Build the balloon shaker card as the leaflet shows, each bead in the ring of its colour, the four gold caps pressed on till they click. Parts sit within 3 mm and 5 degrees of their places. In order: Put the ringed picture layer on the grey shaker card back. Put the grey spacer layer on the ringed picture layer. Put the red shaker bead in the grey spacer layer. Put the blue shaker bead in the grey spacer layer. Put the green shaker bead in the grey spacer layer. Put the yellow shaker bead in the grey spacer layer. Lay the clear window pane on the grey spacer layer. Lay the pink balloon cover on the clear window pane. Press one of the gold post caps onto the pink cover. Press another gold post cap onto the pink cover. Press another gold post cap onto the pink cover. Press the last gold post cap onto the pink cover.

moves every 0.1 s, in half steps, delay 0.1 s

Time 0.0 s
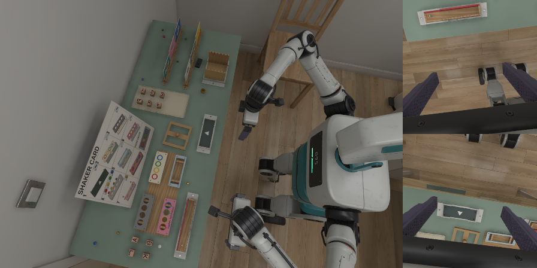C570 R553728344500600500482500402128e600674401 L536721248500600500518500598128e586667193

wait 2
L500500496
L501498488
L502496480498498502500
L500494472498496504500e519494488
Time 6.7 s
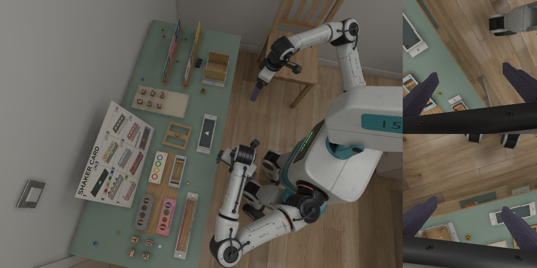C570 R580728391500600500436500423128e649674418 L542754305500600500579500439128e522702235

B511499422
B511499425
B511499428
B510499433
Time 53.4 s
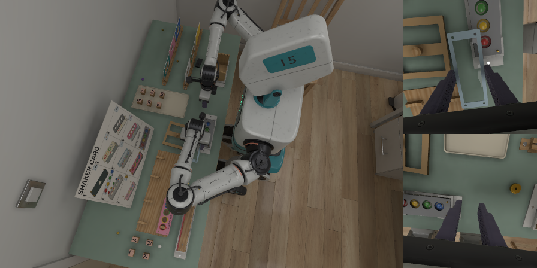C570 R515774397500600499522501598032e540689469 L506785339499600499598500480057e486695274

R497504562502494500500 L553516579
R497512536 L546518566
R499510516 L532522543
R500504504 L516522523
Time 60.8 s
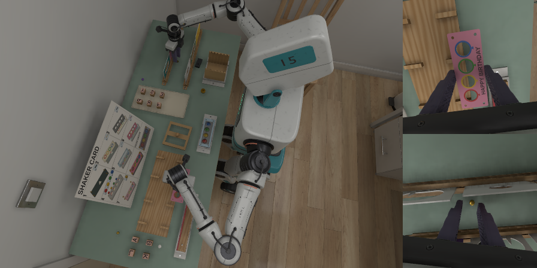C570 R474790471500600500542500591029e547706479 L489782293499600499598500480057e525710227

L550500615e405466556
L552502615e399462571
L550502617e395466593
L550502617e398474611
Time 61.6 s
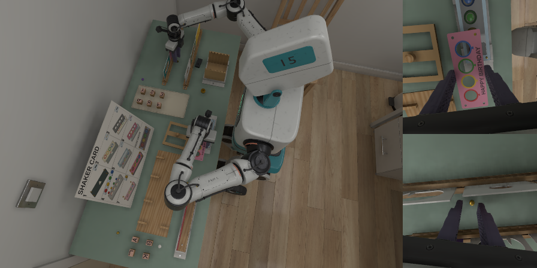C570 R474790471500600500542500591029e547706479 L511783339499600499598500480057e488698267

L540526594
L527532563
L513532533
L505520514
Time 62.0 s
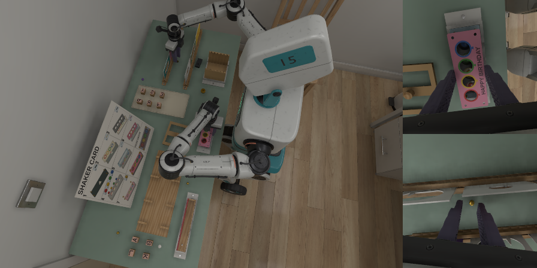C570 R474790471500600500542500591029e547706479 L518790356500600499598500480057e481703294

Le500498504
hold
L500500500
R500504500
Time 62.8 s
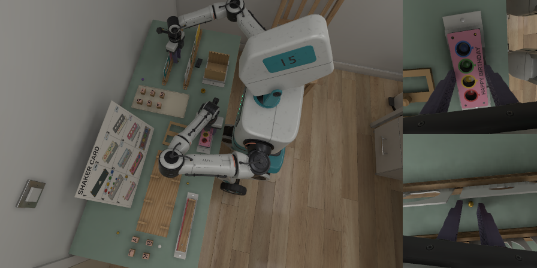C570 R475793472500600500542500591029e547707479 L519792357500600500598500480057e481703295

R502520502 L500506500
R500510500 L500504500
R500504500
L500502500
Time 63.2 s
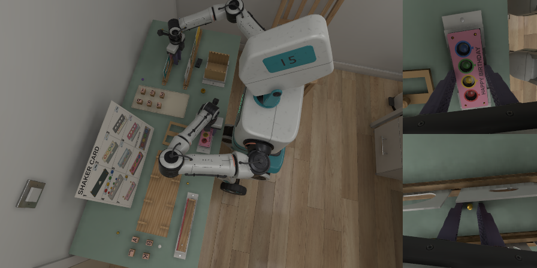C570 R475797472500600500542500591029e547709479 L519793357500600500598500480057e481704295

R500500500500500500471 L500502500500500500512
hold
R500500500
hold
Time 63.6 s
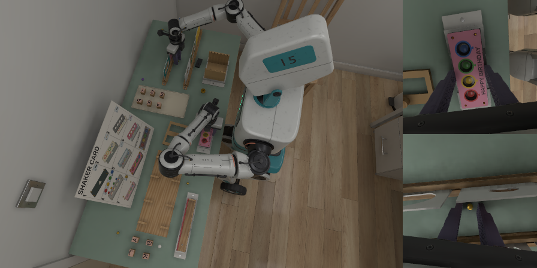C570 R475797472500600500542500591017e547709479 L519793357500600500598500480060e481704295

hold
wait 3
R500488500 L500486500
R500470500 L498472496
R500446498 L484462479500502502500
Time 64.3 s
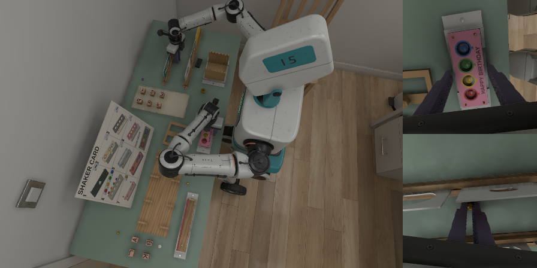C570 R475796472500600500542500591011e547709479 L519792357500600500598500480069e481703295

R505424492 L466458457498504502500
R515410471 L446466429496506500500
R526408450 L430478410494508499460
R541426425 L422488401492510501500e540494387
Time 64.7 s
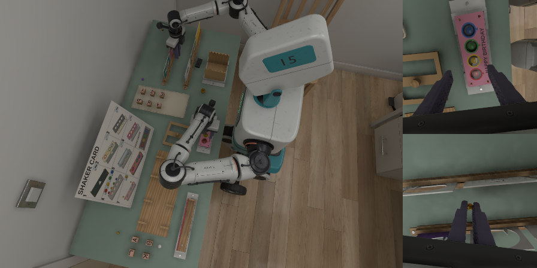C570 R476781469499600500542500591011e551702481 L511784348499600499597500477069e484699281

R552452408 L420494401492510503500e547496400
R557474399e510476499 L420498401492510503500
R557490395e499480494 L418502400490512503500
R558504393e491486491 L419502398490512505500
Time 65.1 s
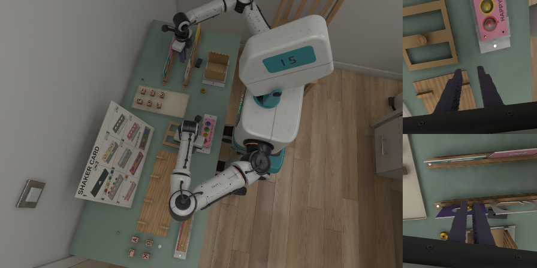C570 R487768450499600501542500591011e555696482 L493782326498600494595500470029e494699256

R558514393 L419502398490512505500
R558520391 L419502398490514505500
R558522391 L418504400490514505500
R558524393498500498500 L417504398488514505500
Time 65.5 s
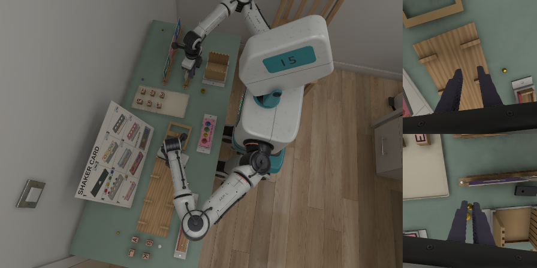C570 R499770426499600501542500591011e551693479 L475782304495599488592500460029e504702242

R557524395 L417502398487514507500e526508476
R557526395 L417502398489514507500e524504480
R558528393 L416502400489514507500e515506487
R557530395 L416502400490512505500e509504493
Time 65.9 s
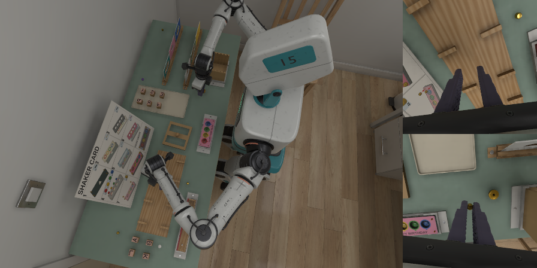C570 R511776403500600501543499591011e539691470 L457783282490598482587500451029e511705236

R555532398 L416504400492512505500e504504496
R550538408 L416504400491512507500e500504500
R541540421 L416504400491512507500e493500505
R526540450 L416504402491510507500
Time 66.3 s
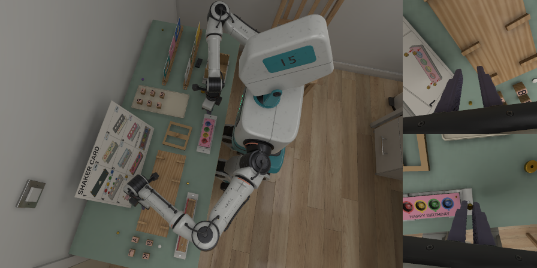C570 R523783380500600501542499591011e524692451 L439784260485596478582500443029e512706236

R514534475 L418506404493510507500
R505520490 L421508411493508505500
L431512420493506505500
L451518445
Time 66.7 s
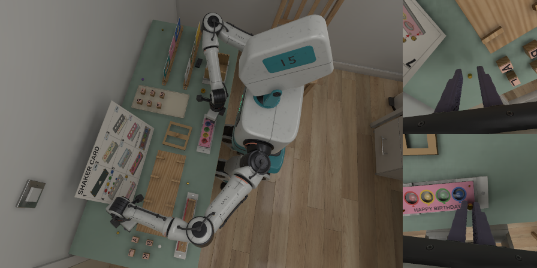C570 R527790373500600500543500591011e519696442 L421785239481595475578500437029e506707240

L471520469498504504500
L483514486
hold
hold
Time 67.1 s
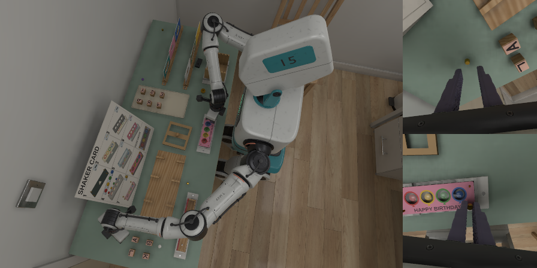C570 R527790373500600500542500591011e519696442 L414789231478594474576500435029e502710244

hold
R502504502 L498512500
R504506504e500498500 L496524502
R504508504e500498498 L496530502
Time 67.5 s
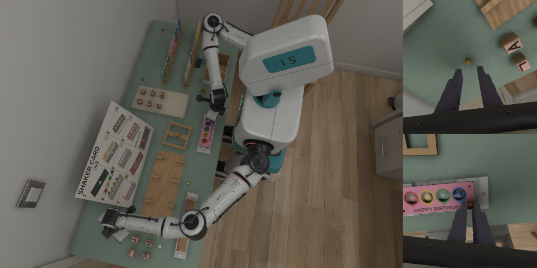C570 R527791373500600500542500591011e519696443 L414791231478594474576500435029e501711244

R500508502 L498526500
R500510500 L500518500
R500512500 L500510502500500500470
R500512500
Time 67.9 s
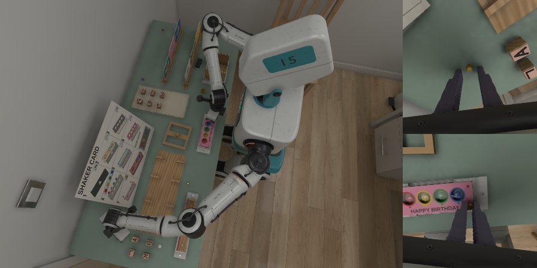C570 R527792373500600500542500591011e518696442 L413796231478594474576500435029e501712245

R500514500 L500502500
hold
R500512500
R500508500
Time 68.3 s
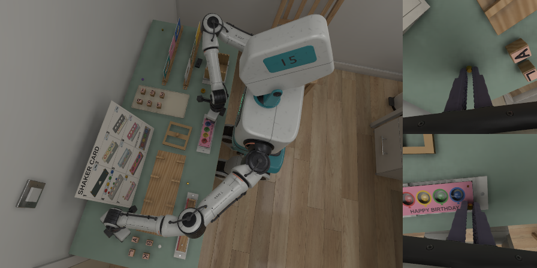C570 R527792373500600500542500591011e518696442 L413796231478594474576500435011e501712245

R500502500
R500498500
R500496500
R500496500
hold
R500498500
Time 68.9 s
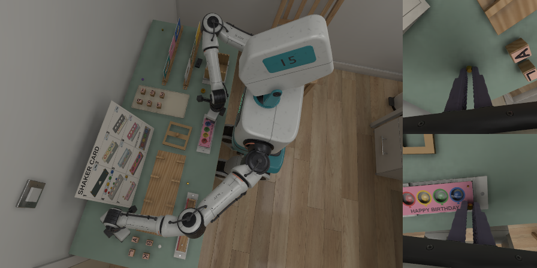C570 R527792373500600500542500591011e518696442 L413796231478594474576500435011e501712245

hold
R500500500
R500504500
R500506500500500500511
hold
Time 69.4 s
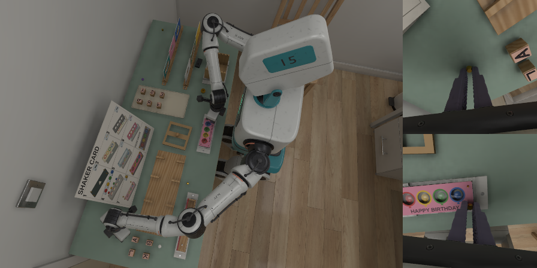C570 R527792373500600500542500591011e518696442 L413796231478594474576500435011e501712245

hold
hold
hold
hold
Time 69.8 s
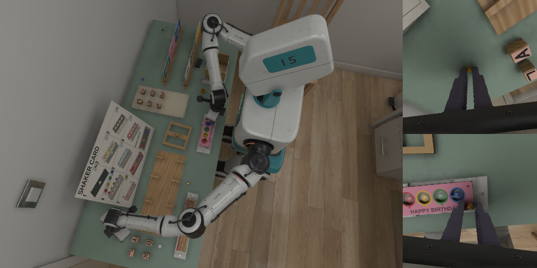C570 R527792373500600500542500591022e518696442 L413796231478594474576500435011e501712245

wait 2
R500488500 L500488500
R500474504 L502472502500498500500
R494460520 L513454513500492500500
R487454537500500500510 L529444531500486500500e522466482
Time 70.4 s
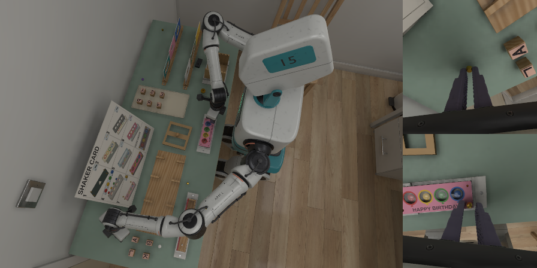C570 R527788374500600500542500591022e519695443 L414792231478594474577500436011e501711245

R476454562 L553452559500480500500
R471456582 L573468581500474498500
R468460592 L582482590500468498500
R466466591 L584490592502462498500
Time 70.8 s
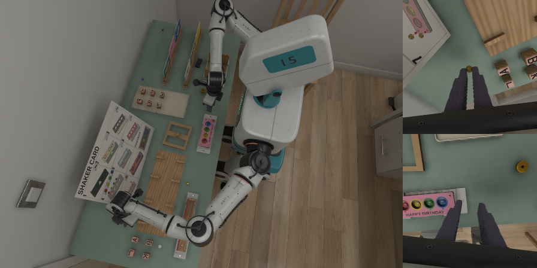C570 R522778389500600500542500591032e529690459 L427782246482594470587501450011e507706239

R468474586e567498564 L586496594502458496500e493488507
R473486574e556502549 L586500594500456496500e483486515
R482502551e534508529 L586504594500456498500e478490520
R490514527 L586506594502454498500
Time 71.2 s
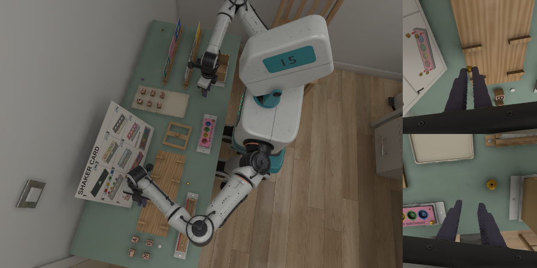C570 R516773407500600499543501590032e545690474 L446781266492594466598501480011e507703240

R495510512 L586504596502452496500
L588504598502452496500
L588506598500452498500e464492539
L588506598500452498500e462490547
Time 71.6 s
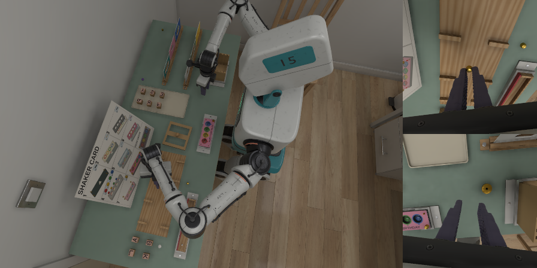C570 R515775409500600500542500591032e547692476 L465782287504594466599502515011e501702246

R500502500 L588506598502452496500e464496547
L586506600502454496500e466498547
L586506600502456498500e465500555
L588508600502458498500e467500557
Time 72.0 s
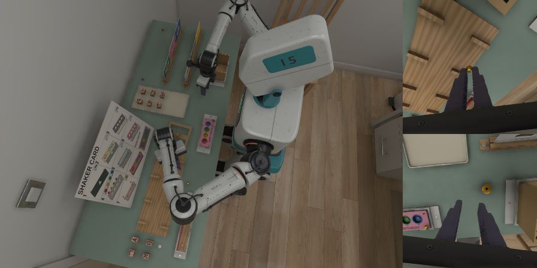C570 R515775409500600500542500591032e546692475 L484783308515594469588501548011e493701256

L586510600502462498500
L584510600502466496500
L578512593502472496500
L569516580502478498500
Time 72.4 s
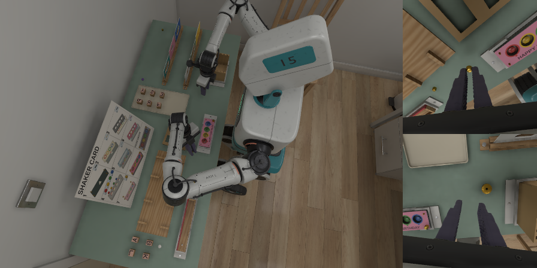C570 R515775409500600500542500591032e547692475 L505785331524594475570501571011e485702275

L551522559504484498500e485508551
L531522537
L515514517502496498500
L505506507
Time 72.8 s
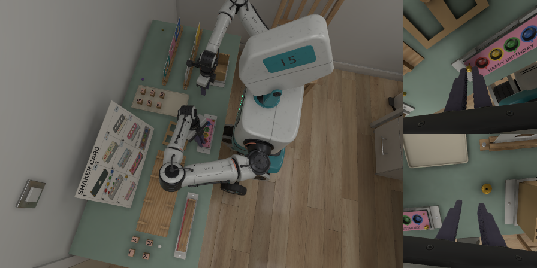C570 R515775409500600500542500591032e546692475 L512788339526594478565500576011e483703283

hold
hold
L496502498
L494506497
L496508498
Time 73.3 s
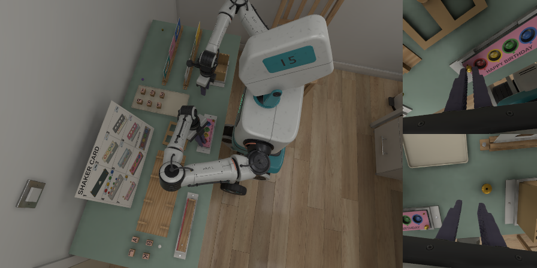C570 R515775409500600500542500591032e547692475 L512789339526594478564500577011e483703283

L500510500
L500512500
L500510500
L500512500
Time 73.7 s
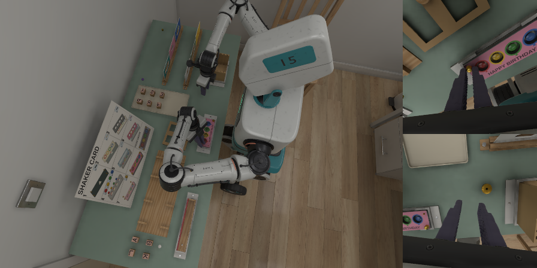C570 R515775409500600500542500591032e547692475 L512791339526594478564500577011e482705283

L500514500
hold
hold
L500508500
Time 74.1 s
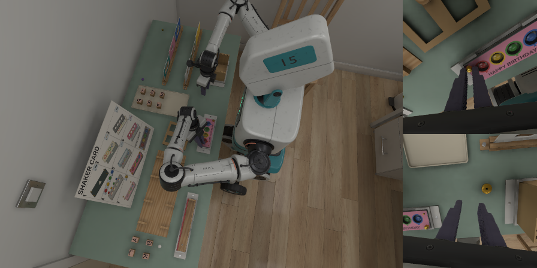C570 R515775409500600500542500591032e547692475 L512791339526594478564500576011e482705283

L500502500
L500498500
L500496500
hold
hold
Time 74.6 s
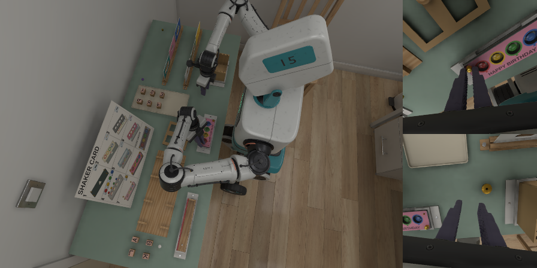C570 R515775409500600500542500591032e547692475 L512790339526594478564500577011e482705283

L500498500
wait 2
L500504500
L500506500500500500511
hold
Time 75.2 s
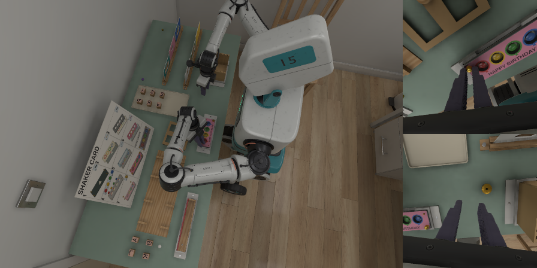C570 R515775409500600500542500591032e547692475 L512791339526594478564500577011e482705283

hold
hold
hold
hold
L500488500
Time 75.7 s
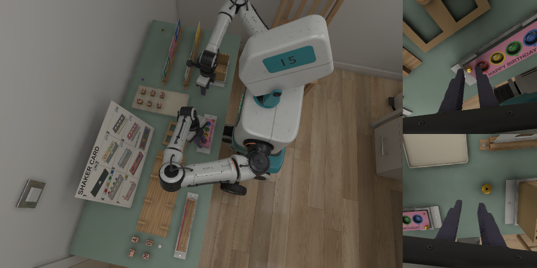C570 R515775409500600500542500591032e547692475 L512791339526594478564500577022e482705283

L500476500
L500466500
L500462500
L500470500
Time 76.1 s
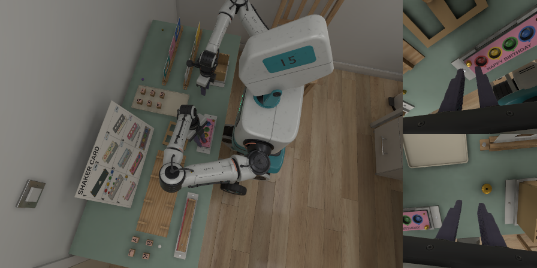C570 R515775409500600500542500591032e547692475 L512785339526594478564500577022e483703282

L500478500
hold
hold
L502500500
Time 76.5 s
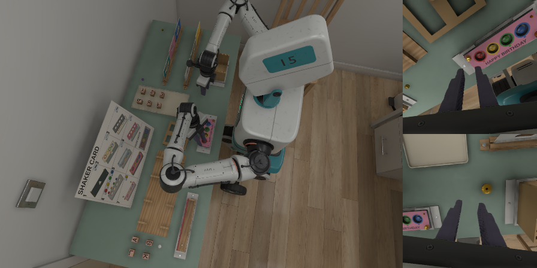C570 R515775409500600500542500591032e547692475 L512781339526594478564500577022e483700281

hold
L500500500 B500500501
B498500509
B495500525
R500498498 B492500542
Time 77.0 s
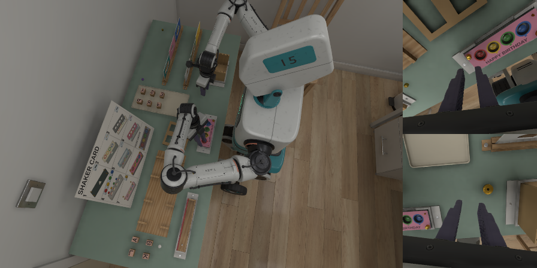C570 R514775408500600500541500591032e546692475 L512781337526594478563500578022e484700280

B490500555
R500500498 L500500498 B488499562
B488499563
R500500500 B489499559
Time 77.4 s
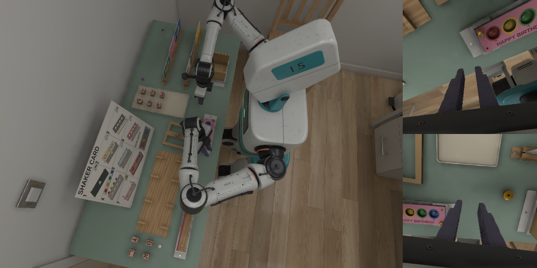C570 R511775393500600500524500597032e531692466 L521781324530594484548500588022e501700264

L500500500 B491500550
B494500535
B497500518
hold
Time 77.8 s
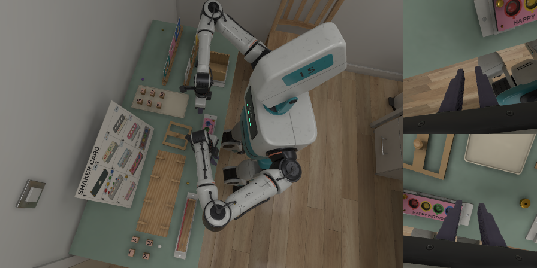C570 R509775382500600500511500599032e518692455 L529781314532594488536500593022e520700252

R500502502 L498500502
hold
hold
R500500502500502500500 L498500498500500500508
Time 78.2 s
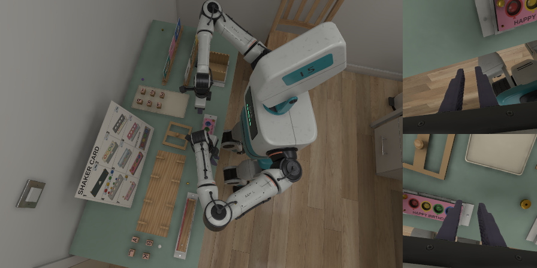C570 R509775382500600500511500599032e517692455 L529781315532594488536500593022e521700251

R499494512500512500500 L483502486502500502500
R498490524500524500500 L462504471503502506500
R497488530500540500500 L442508455505504514500
R497490532500552500500 L425510443508504523500
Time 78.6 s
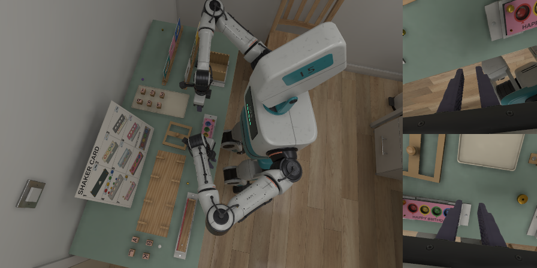C570 R509774386500600500524500597032e519692458 L523782310528595489537500593030e523701248

R497494534500556500500 L413512436510506527500
R497498534500552500500 L409514434511506529500e553506442
R498508528502536500500 L417518439510506527500e548508452
R498516518502520500500 L428520446508504523500e537510467
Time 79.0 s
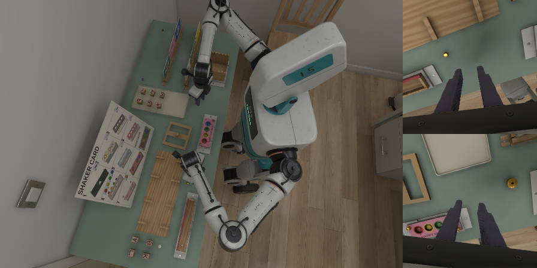C570 R508773393500600500560501580032e526693465 L504785296508600497541499591030e533702236

R499514508 L451522462505502512500e522512480
L472520479501502506500
L489514493
L496506498
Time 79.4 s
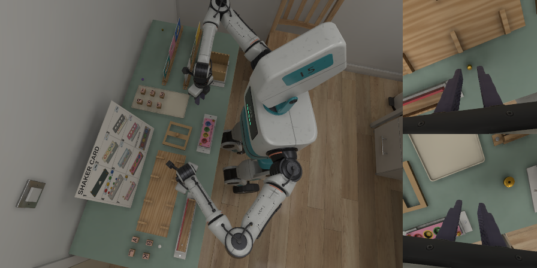C570 R508775395500600500564500577032e527694466 L494789289500600500543500590030e538705231

hold
hold
L502512502
L502524502
L500528502
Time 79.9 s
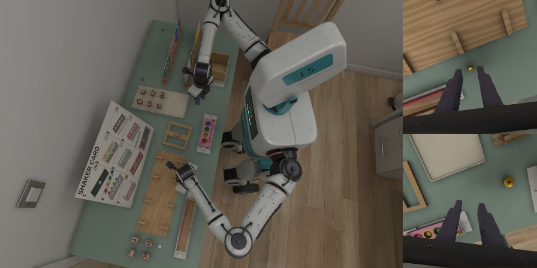C570 R508775395500600500564500577032e526694466 L494791289500600500543500590030e538705231

L500526502
L500518502
L500512500
hold
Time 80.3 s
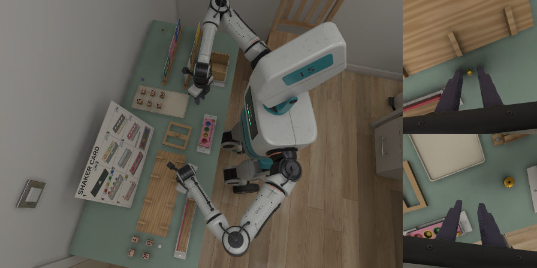C570 R508775395500600500564500577032e526694466 L494796290500600500543500590030e536708231

hold
L500498502500500500470
hold
hold
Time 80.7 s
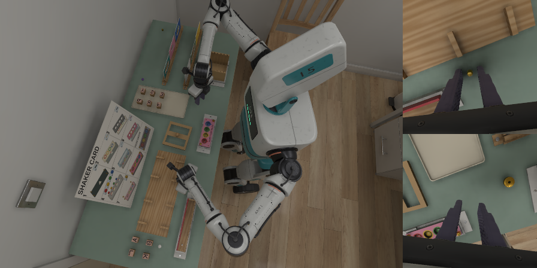C570 R508775395500600500564500577032e526694466 L494797290500600500543500590030e536708231

hold
hold
hold
hold
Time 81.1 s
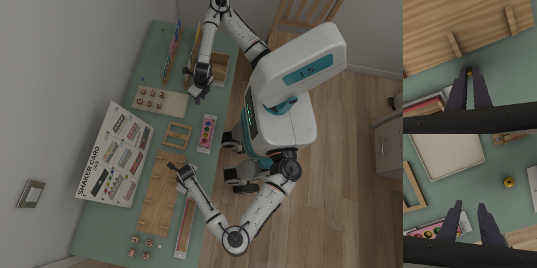C570 R508775395500600500564500577032e526694466 L494797290500600500543500590011e536708231

hold
R490488517 L500488500
R480476540 L502474502
R468476567502500504500e549504540 L509458517
R458482591505500507497 L519452536
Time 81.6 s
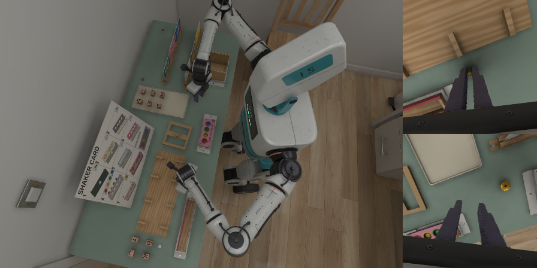C570 R506772399500600500564500577032e530694469 L494794290500600500543500590011e537707231

R451486606505500507500 L532460565
R448490614507500507500 L544476588e460482539
R446492616509500509500 L550488599e449482556
R446494616509500509500 L551494601e446488564
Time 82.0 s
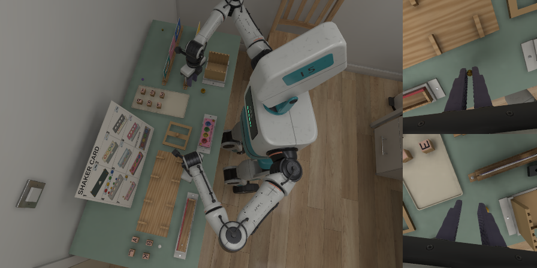C570 R496769422495600504564501577032e544699480 L501785303500600500543501590011e532703237

R444494616509500509500 L551498601e445496574
R444494618511502511500 L552504599e449496576
R444494618511502513500 L546510590
R444494616511500511500 L541514578
